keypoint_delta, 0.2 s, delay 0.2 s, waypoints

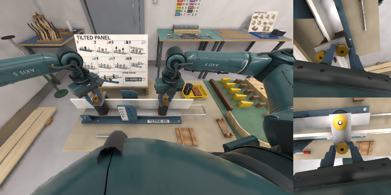R 91 365 306, -1 100 0, 99 1 16, 37. L -250 365 308, 0 100 0, -55 1 -84, 37. Base. Head -15 49. Camera 546, 0 75 66, 100 0 0

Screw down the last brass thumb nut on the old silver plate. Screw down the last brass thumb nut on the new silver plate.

R500499500536500478464499524 L501500500541501512459501490 B500500500 E502498
